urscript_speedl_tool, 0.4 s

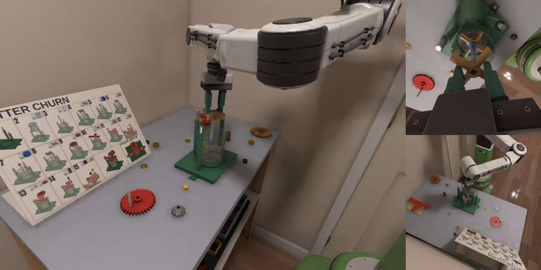R 54 245 670, 0 100 0, 97 0 25, 35. Base. Camera 472, 3 46 89, 100 -6 0

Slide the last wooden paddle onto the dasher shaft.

speedl(in_tool([0.000, -0.001, 0.134, 0.00, 0.00, 0.00]), a=5)
rq_move(187)
set_base([0.000, 0.000, 0.000])
